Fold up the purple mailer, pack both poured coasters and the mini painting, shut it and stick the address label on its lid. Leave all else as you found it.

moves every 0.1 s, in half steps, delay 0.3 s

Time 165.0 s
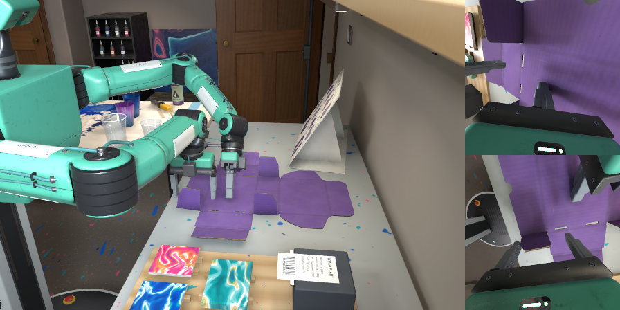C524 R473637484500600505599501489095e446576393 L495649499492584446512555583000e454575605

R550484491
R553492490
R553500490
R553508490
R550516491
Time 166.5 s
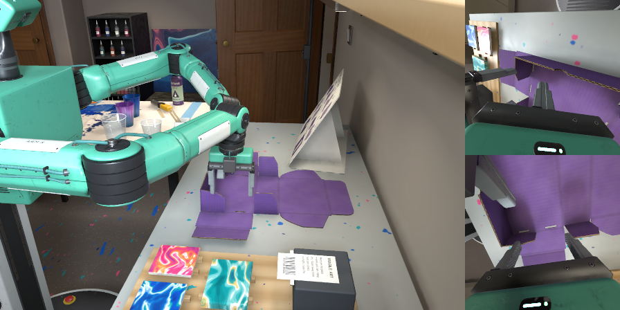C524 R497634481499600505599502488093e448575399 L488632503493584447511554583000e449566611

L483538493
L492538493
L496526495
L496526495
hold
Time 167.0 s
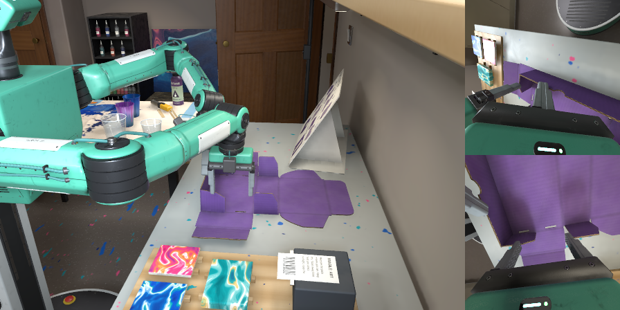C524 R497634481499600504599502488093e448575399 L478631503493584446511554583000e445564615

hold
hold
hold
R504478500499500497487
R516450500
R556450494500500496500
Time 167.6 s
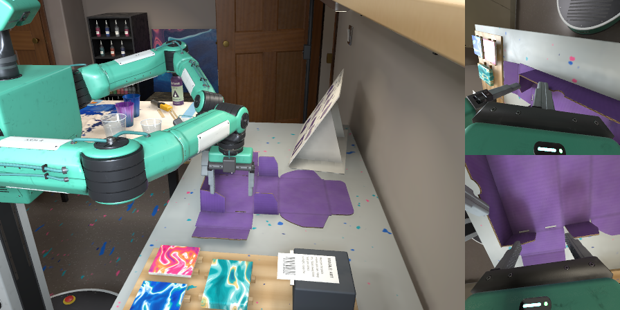C524 R497634481499600504599501489093e448575399 L478632503494584446511555583000e445565615

R590480490
R606504485500498500500
R598522487
R562558490
R521586495
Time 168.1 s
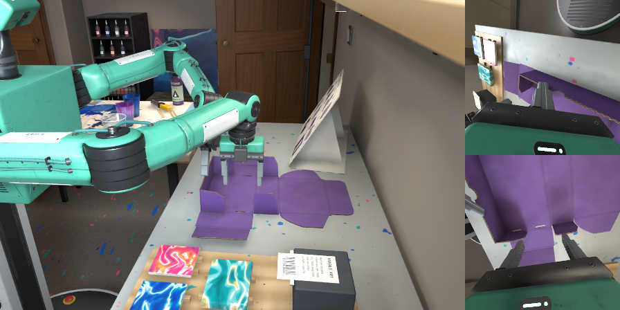C524 R508626480500600504599500489080e449572405 L478631503494584446511555583000e445565615

R486562497
R465516501
R462482502
R467474502
R466474504
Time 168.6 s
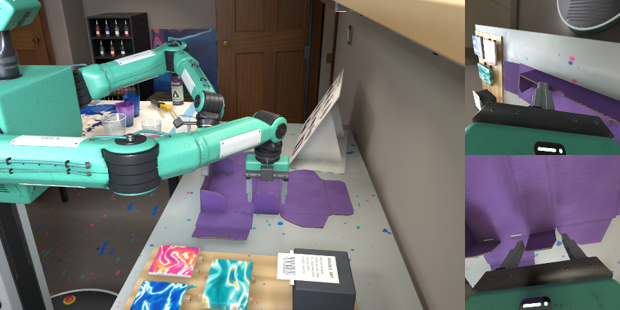C524 R519640479500600504599500490080e451579411 L478632503493584446511555583000e445565615

R459476505
R451480506
R450486505501498503500
R447492505
R447500505
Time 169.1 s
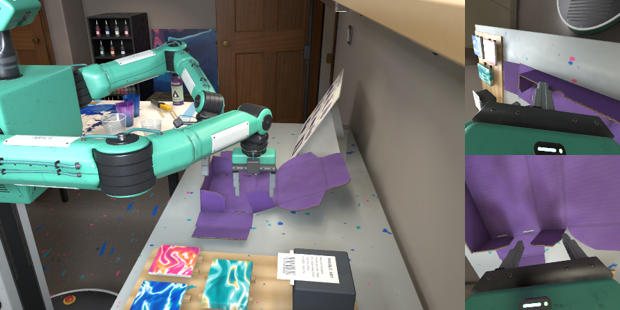C524 R511633480502600504599499489081e450575405 L478632503493584446511555583000e445565615

R447508505 L496524495
R448516504
R453528502
R461536501
R477530501
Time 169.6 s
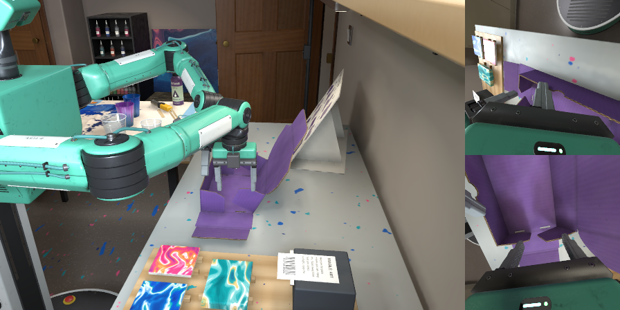C524 R498631481503600504599498490080e448574399 L478631503493584446511555583000e445565615

R487528500
hold
hold
hold
R488526500499500502493
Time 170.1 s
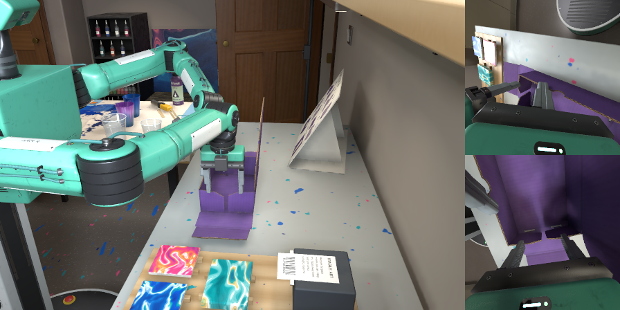C524 R493633482502600505599499490077e448575397 L477632503493584446511555583000e445565615

R487526500 L504516497e506498494
L502484513506500501500e496480500
R491524500 L504452534509498500500
L515444565510498499500
L521456587508500498500
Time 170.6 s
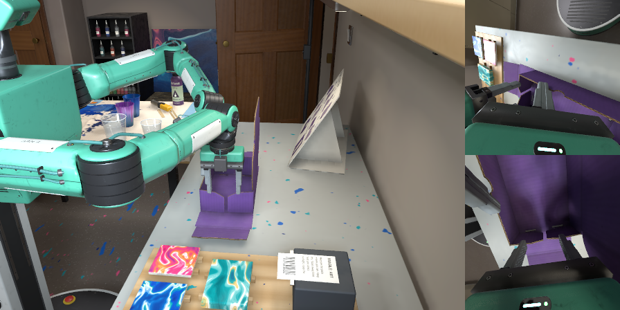C524 R492633482501600505599500489069e447575397 L478630503492584447510554584000e445563615

L528480599508500498500e455502546
L530494600507500499500e457504541
L530498600507500499500
L531500601507500499500
L531500601507500499500
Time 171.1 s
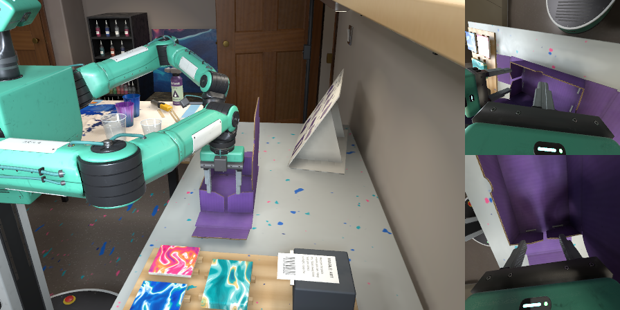C524 R492633482500600505599500489069e447575397 L483622523494588452510548587000e436561625

L531500601509500500500e472508521
L530500600509500500500e473504520
L530500600508500498500e474506518
L531504599508500498500e478508515
L532510597507500499500e485508510
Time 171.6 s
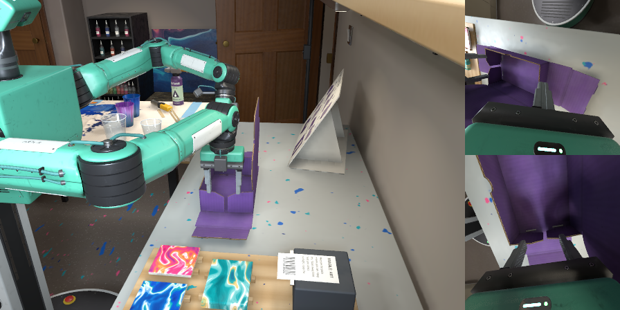C524 R492633482500600505599500490069e447575397 L492622553494591458510542590000e424564635

L530530587507500499500e495510504
L528556574
L522580548
L516590525503500499500
L508560507
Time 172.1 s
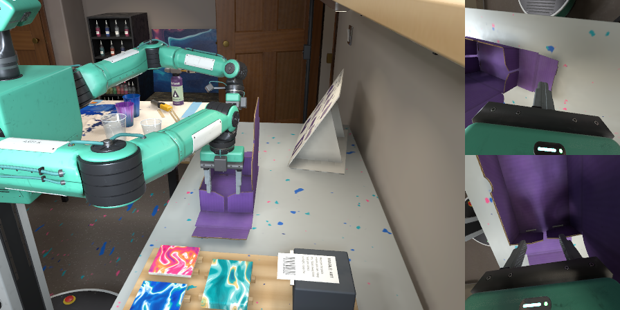C524 R492633482500600505599500490069e447575397 L500628577495593463511538592000e420568638

L502520501
hold
L498498499
hold
hold
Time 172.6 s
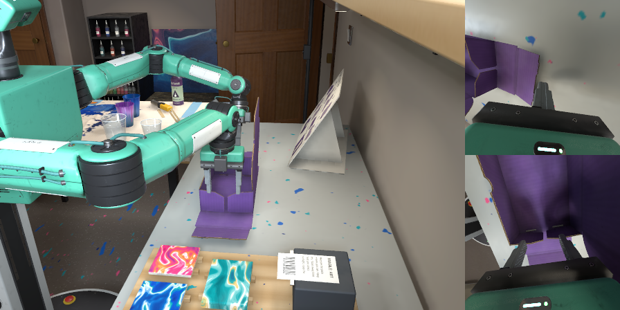C524 R492633482500600505599500490069e447575397 L503641580495593463511537592000e421571637

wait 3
L499498497
hold
L499500497
hold
hold
L499524497
L501544494e514506492
L499532481
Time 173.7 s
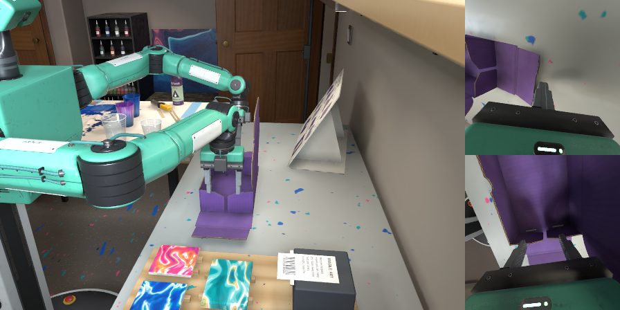C524 R492633482500600505599500490069e447575397 L503641580495593464511537592000e422571637

L496500466
L493472458498500499500
L493454458496500500520
L493446451493500501500
L493448446490500501540
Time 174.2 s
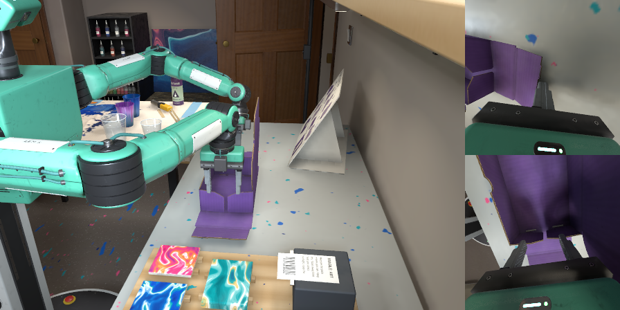C524 R492633482500600505599500490069e447575397 L503646576495593464511537592000e424572636

L495448447487500502527e512486491
L493454446487500502529
L492464439486500501500
L492476432486500501506
L489488424486500501500
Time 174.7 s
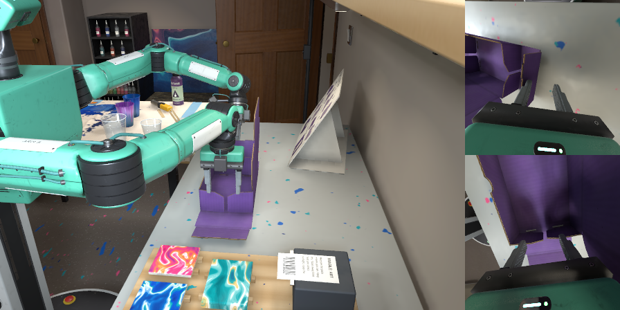C524 R492633482500600505599500490069e447575397 L501633564494590456511544589055e425569635

L490498417486500501496e527502480
L488512421488500500500e531502476
L491520429496500500495e532500474
L491518441512500500500
L493510451529500497497
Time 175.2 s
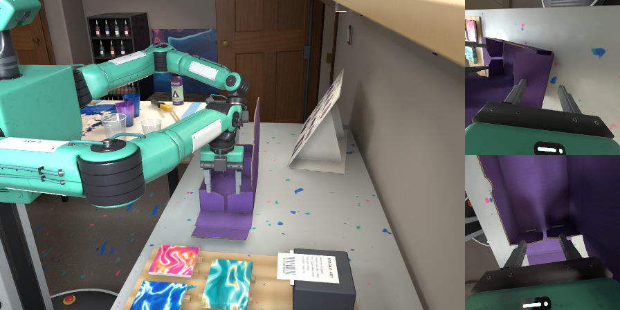C524 R492633482500600505599500490069e447575397 L499629543493583445510556583068e430569631

L494510469538502498500
L496516486539502496500
L499524497539500496500
L498528499539500496492e539466446
L500532500539502496500e539466441
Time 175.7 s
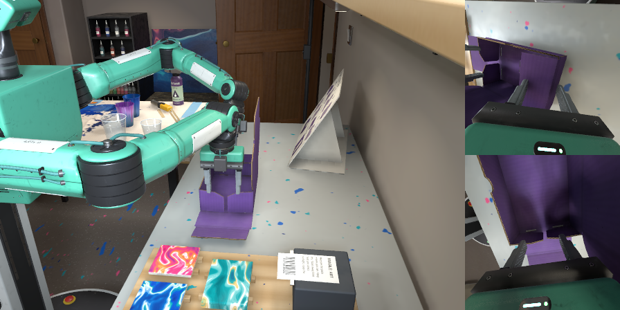C524 R492633482500600505599500490069e447575397 L498633533494592462511538592060e439563623

L501534503538500493492
L508528507527500483500
L514518508516500470490e504496493
L520506509504500463500e489502517
L523500508497500460490e484508525
